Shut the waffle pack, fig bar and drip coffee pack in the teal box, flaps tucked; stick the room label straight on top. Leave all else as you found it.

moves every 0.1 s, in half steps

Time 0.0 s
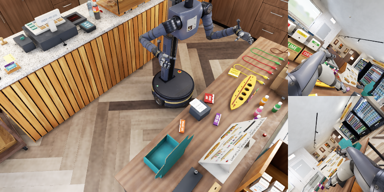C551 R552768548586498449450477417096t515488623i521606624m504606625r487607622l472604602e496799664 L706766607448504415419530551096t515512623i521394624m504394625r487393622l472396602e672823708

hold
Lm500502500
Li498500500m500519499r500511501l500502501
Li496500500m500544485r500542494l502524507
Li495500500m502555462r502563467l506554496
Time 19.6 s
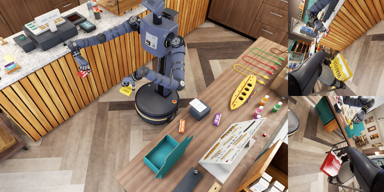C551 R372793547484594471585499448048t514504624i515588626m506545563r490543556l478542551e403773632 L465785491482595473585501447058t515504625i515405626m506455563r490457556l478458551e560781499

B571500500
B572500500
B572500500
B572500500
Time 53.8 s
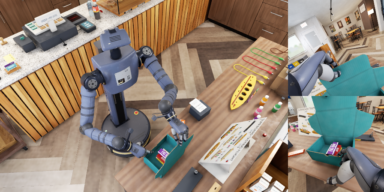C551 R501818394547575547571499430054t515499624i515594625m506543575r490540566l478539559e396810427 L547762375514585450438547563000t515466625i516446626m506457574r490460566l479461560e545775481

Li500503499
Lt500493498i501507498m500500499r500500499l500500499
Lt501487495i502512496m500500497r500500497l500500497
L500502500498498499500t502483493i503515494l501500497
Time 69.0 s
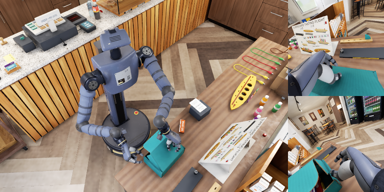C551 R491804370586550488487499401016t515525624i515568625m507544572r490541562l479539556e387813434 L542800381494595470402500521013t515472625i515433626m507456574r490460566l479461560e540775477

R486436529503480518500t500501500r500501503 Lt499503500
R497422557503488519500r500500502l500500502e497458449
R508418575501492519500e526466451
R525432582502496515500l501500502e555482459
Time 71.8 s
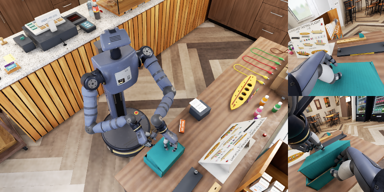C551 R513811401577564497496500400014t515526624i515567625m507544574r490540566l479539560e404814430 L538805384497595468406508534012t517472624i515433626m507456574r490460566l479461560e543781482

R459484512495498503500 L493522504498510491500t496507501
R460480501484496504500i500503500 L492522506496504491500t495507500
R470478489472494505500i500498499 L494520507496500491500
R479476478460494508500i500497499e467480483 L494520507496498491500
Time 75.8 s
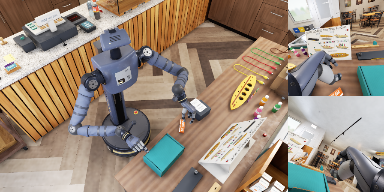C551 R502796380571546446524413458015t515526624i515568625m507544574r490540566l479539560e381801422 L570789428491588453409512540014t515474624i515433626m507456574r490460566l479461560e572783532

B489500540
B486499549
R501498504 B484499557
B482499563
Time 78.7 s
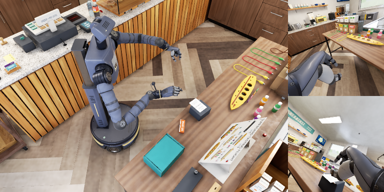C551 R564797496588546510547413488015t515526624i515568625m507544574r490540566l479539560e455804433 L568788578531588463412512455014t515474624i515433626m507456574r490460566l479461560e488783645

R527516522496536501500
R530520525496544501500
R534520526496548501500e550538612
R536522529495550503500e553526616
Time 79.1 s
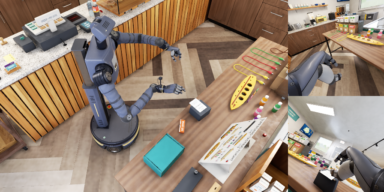C551 R570801500587547484543413477015t515526624i515568625m507544574r490540566l479539560e464814453 L568788578531588463412512455014t515474624i515433626m507456574r490460566l479461560e488783645

R536522529495550503500e554514621
R534522526496548501500e550500620
R535522522496546501500e549486613
R537530510496538501500
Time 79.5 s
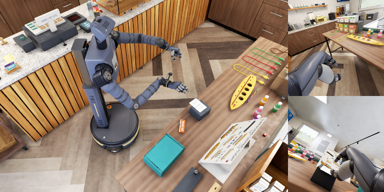C551 R578806504575546452533412466015t515526624i515568625m507544574r490540566l479539560e476814479 L568788578531587463412512455014t515474624i515433626m507456574r490460566l479461560e488783645

R537538496498528501500
R534542476499516502500
R530538467
R524528467
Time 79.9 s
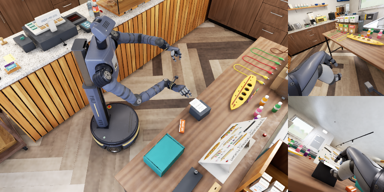C551 R586815499567546442529412463015t515526624i515568625m507544574r490540566l479539560e481810488 L568788578531588463412512455014t515474624i515433626m507456574r490460566l479461560e488783645

R518518474
R510510486
R504504495
hold
hold
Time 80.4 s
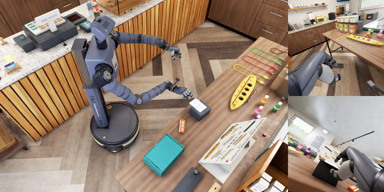C551 R588817496567546442529412463015t515526624i515568625m507544574r490540566l479539560e482809487 L568788578531587463412512455014t515474624i515433626m507456574r490460566l479461560e488783645

hold
R500500500
R506502493t500504500i500496500
R516506480
R521508470t500504500i500496500
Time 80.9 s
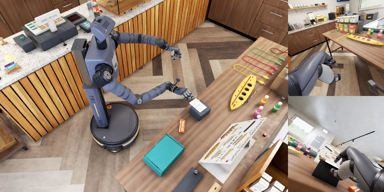C551 R589818494567546442529412463011t515529624i515565625m507544574r490540566l479539560e483809486 L568788578531587463412512455014t515474624i515433626m507456574r490460566l479461560e488783645

R518506474t500504500i500495500
R511504482
Rt500503500i501495500
Rt500504500i501495500
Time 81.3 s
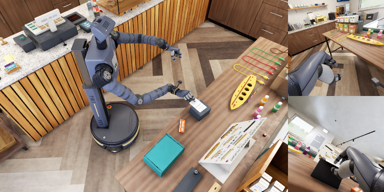C551 R592819490567546442529412463005t515532624i515561625m507544574r490540566l479539560e484807485 L568788578531588463412512455014t515474624i515433626m507456574r490460566l479461560e488783645

Ri501495500
Rt499504500i500495500
Rt499504500i500495500
R500492500t500504500i500500499
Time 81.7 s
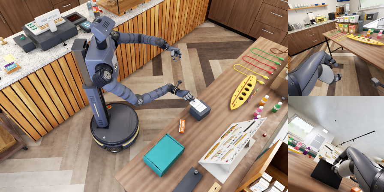C551 R592818490567546442529412463000t515536624i516556626m507544574r490540566l479539560e484807485 L568788578531587463412512455014t515474624i515433626m507456574r490460566l479461560e488783645

R501476498t500504500i500501499
R501460496t501501499i501496499
R503446497t501504498i501491498m500500499r500500499l500500499
R503432497t501508497i502487497m500500497r500500497l500500497
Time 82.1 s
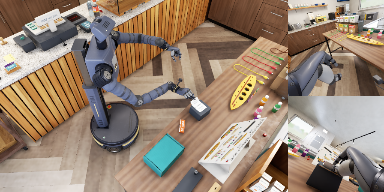C551 R592812490567547442529412463000t515540624i517554625m507544574r490540566l479539560e484807483 L568788578531588463412512455014t515474624i515433626m507456574r490460566l479461560e488783645

R503420497t501510496i502489496
R495420505500492500500t501508497m500500497r500500497l501500497e505492474
R481430522502478499500t501508497i501491496m500500497r500500497l501501497e490504460
R471450538503464497500i501491496m500500497r500500497 L503502490500502500500
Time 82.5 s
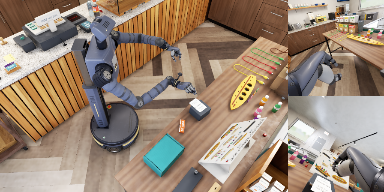C551 R591794492571547448532412464000t515540623i517550625m507544570r490540562l479539556e485806477 L568788578531587463412512455014t515474624i515433626m507456574r490460566l479461560e488783645

R464470548503454497500m500500497r500500497l500500498 L511508476500506500500
R460484553505450497500t502509497m500500497r500500497l500500498 L518512466500508500500
R460488555505448497500m500500497l500500498 L519514462500508500500
R460488555505450497500t501502500i500497500m500500497r499501498l500501498 L515512467500506500500
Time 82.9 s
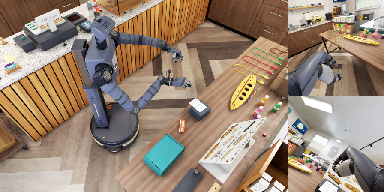C551 R583789505586547479541412475000t514540623i517550625m507544566r491540558l479540553e476811466 L571791572529588461409512460014t515474624i515433626m507456574r490460566l479461560e491784641

R460490555505450497500t501501500i501498500m500500499r499502500l500501500e477496442 L512508472500506500500
R463492552505452497500m500500501l500501501 L507506481
R469492545504458499500i501497499m500500503r500501502l500500502
R475494539504464499500r500500502
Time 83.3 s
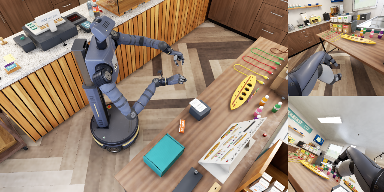C551 R576787516589545508546412486000t515539624i517551626m507544565r490542558l478541553e472809455 L573792567528588461408512462014t515474624i515433626m507456574r490460566l479461560e493785638

R479496531502470499500t501503499i500497499
R482498526502476499500m500500501l501500501
R486498521502480499500
R490500512502486501500
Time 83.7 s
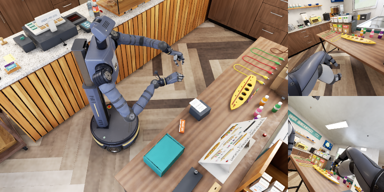C551 R571786524585544527547412494000t515539624i517551625m507544567r490542560l479541554e470808450 L573792567528588461408512462014t515474624i515433626m507456574r490460566l479461560e493785638

R496500505
hold
hold
hold
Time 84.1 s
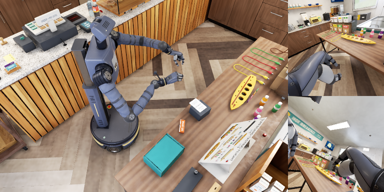C551 R571786525584544531548412496000t515539624i517551625m507544568r490542560l479541555e470808449 L573792567528588461408512462014t515474624i515433626m507456574r490460566l479461560e493785638

R502502494498510499500t500501499i500499499m500500501r500500501
R505504491498520499500t500495500i499506500m500500503r500500502l500500502e502510521
R508506488498530501500t500489501i498515501m500500505e505514533
R509508484496536501500t500488501i498516501m500500505r500500502
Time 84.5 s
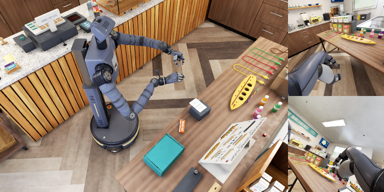C551 R572787522588545516547412489005t515532624i516560626m507544572r490542562l479541556e471810454 L573792567528588461408512462014t515474624i515433626m507456574r490460566l479461560e493785638

R509510482496540501500i499511500m500500502r500500502l500500502
R512512478495546503500m500500502r500500502
R514512479495548503500r500500502
R514512479495548503500l500499501e520504568
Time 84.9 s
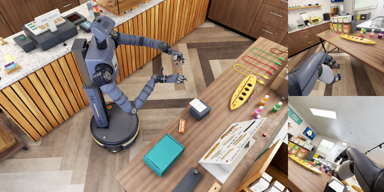C551 R575790516587547484543413477014t515526624i515567625m507544574r490542564l478540558e473814468 L573792567528588461408512462014t515474624i515433626m507456574r490460566l479461560e493785638

R515510477496548501500r500499501
R515510477496548501500r500499501
R517514478495548503500l501500501
R517518478495546503500l501500501
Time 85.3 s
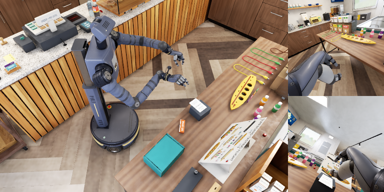C551 R577792511577547456534412467015t515526624i515567625m507544574r490541565l478539559e478813482 L573792567528588461408512462014t515474624i515433626m507456574r490460566l479461560e493785638

R520542472496534501500
R526566466498520501500
R526576466499510502500
R523572469
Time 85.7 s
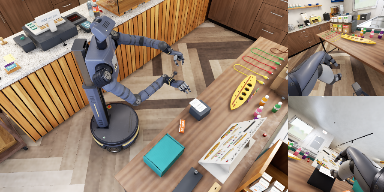C551 R583807503567546442529412463015t515526624i515567625m507544574r490541566l479539560e480811488 L573792567528588461408512462014t515474624i515433626m507456574r490460566l479461560e493785638

R520560472
R520546472
R520530474
R517520478
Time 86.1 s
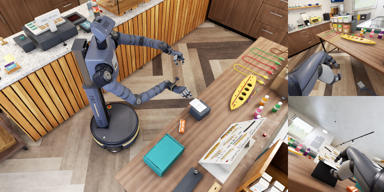C551 R587816497567546442529412463015t515526624i515567625m507544574r490541566l479539560e481810488 L573792567528588461408512462014t515474624i515433626m507456574r490460566l479461560e493785638

R510510488
hold
hold
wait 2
R510504486t501506500i500495500
